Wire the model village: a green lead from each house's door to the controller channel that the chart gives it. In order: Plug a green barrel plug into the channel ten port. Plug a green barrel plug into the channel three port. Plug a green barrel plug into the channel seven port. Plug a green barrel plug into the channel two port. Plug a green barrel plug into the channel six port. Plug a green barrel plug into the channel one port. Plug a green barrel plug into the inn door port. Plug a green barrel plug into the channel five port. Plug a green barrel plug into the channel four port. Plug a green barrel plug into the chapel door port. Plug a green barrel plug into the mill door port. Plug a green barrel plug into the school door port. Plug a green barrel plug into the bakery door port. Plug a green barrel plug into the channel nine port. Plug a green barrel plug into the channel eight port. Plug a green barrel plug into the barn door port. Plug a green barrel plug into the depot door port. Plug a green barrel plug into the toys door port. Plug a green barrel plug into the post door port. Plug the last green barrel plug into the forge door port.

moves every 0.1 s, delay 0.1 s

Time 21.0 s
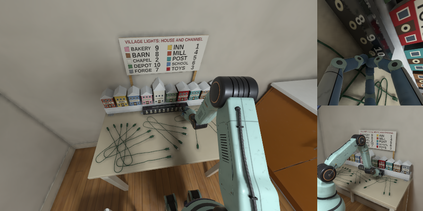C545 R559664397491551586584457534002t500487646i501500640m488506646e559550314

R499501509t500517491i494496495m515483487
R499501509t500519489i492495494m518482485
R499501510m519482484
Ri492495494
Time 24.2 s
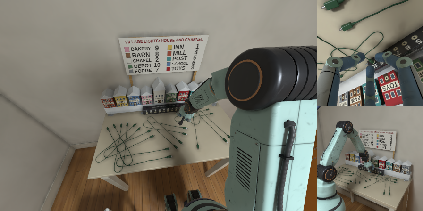C545 R546646368503592540444468576023t500480646i517510646m483510646e549522287

R490498489487474487500
R491498490487474487500
R491499491486474488500
R491499491485474489500
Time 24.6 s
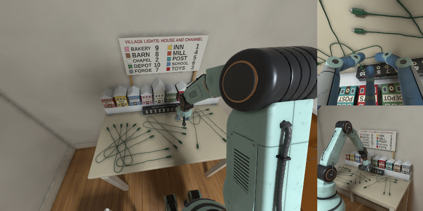C545 R542645363509597523414495552023t500480646i517510646m483510646e546522288

R490500491484473490500
R490500491484473491500
R491501491484474492500
R491501491483474493500
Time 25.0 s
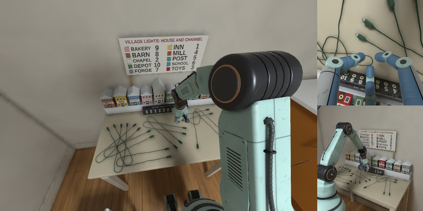C545 R538645358517598505402516511023t500480646i517510646m483510646e542526292

R491502491482474494500
R491502492481475494500
R491503492481475495500
R491504492480475497500
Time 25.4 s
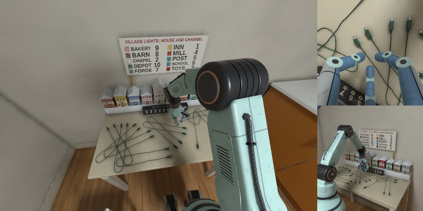C545 R535646354528595487408522468023t500480646i517510646m483510646e537532297

R492504492479476497500
R491505492478477498500
R491506492477478499500
R492507492476478500500
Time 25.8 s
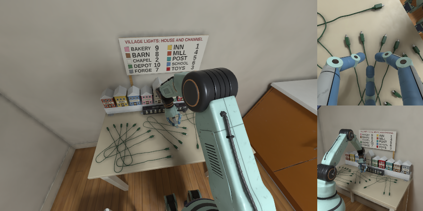C545 R531648350539586468427508432023t500480646i517510646m483510646e531542305

R493508492476480501500
R493509492475481502500
R493510493475482502500
R493512493475484502500
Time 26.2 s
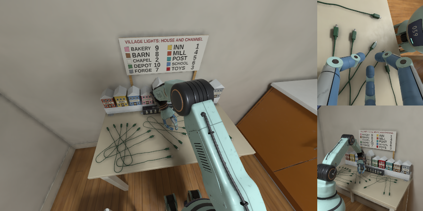C545 R528651346549572451450477416023t500480646i517510646m483510646e525555312

R495514492478487502500
R496517492482491502500
R498517494488495501500
R500516495494498500500
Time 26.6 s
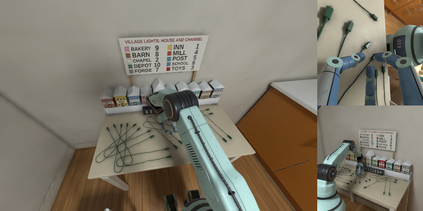C545 R527658342556558441463454419023t500480646i517510646m483510646e521569316

R501509497
R501503499
R501500500500500500500
R500500500
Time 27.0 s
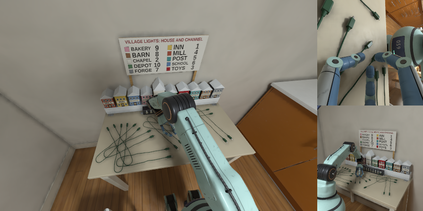C545 R527660342556557440464452420023t500480646i517510646m483510646e521571317

R501500499
R509502493500501500500
R519504486500502500500
R523506483500503500500
R520509485
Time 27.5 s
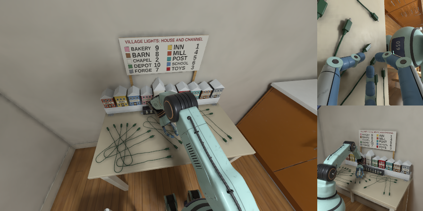C545 R533661337555557439462452421023t500480646i517510646m483510646e524566316

R515512489500502499500
R510514492
R506513495
R503510498
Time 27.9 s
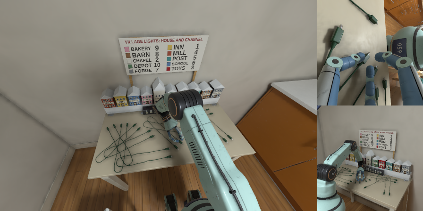C545 R538667333554557438460452422023t500480646i517510646m483510646e526567317

R501506500
R500502500
Rt500498501
hold
Rt500502501i497498500m503498500
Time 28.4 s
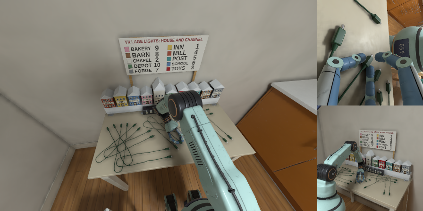C545 R539669333554557438460453422022t500482646i517510646m483510646e526568318

Rt500503501
Rt500503501i497498501m503498501
R500501500t500502500i497498500m503498500
Rt500504498i494497497m506496497
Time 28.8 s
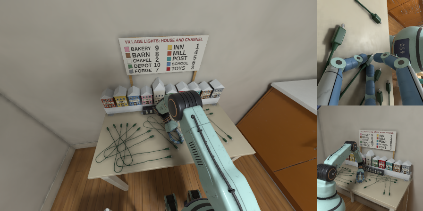C545 R539669333554557438460453422015t500486646i514508647m486508647e526568318

Rt500509496i488493493m512493493
Rt500507497i492496496m509495495
Rm506495497
Rt500504498i501501501m503493498
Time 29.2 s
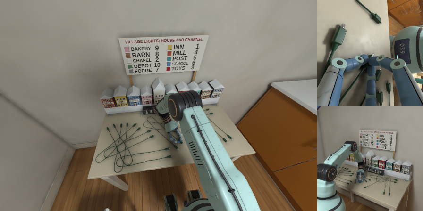C545 R539669333554557438460453422004t500488645i505503642m490509645e526568318

Rm502493498
Rt500503499i502501501m502493498
Ri502501501m502494498
Ri502501501
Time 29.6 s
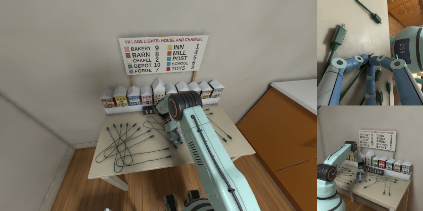C545 R539669333554557438460453422007t500487646i506504643m488508646e526568318

R499495500i502501501m502495498
R499489501m501496499
R498483502
R498480502t500503499
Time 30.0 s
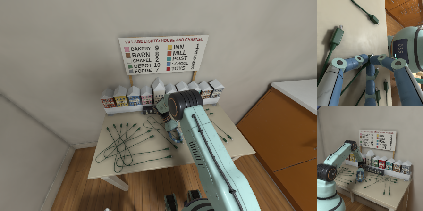C545 R538665333554557438460453422008t500487646i508505644m487508646e526565317

R499486501
hold
Ri501501500
Ri502501501
R500499500t500504498i501500500m503496498
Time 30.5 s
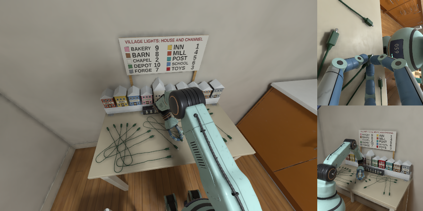C545 R538661333554557438460453422009t500487646i509505644m487508646e527563316

R499493501501500501500t500507496i496497498m507494496
R498487502503501501500t500508496i493496497m509492495
R496484503509504501500t500508496m510492494
R495484503515508500500i496498498
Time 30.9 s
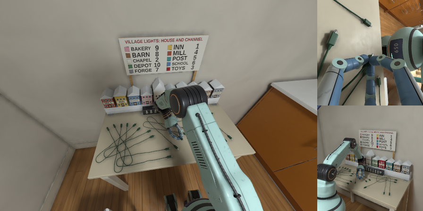C545 R537656334552562440458457420004t500488645i504502642m488508646e528557313

R494486504519513500500m508491495
R494489505522516500500t500508496
R494491505522518500500m507490495
R493492505522520501500
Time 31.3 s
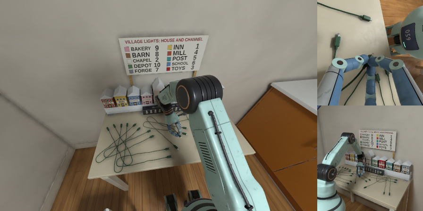C545 R534652337539578452440483422003t500488645i503502641m489508646e532544306

R493493506521521502500
R494494506519521502500t500510495i497498498m510488493
R493495506519522502500t500508497i499500500m507490495
R492495506518522502500t500509496i498499499m508489494
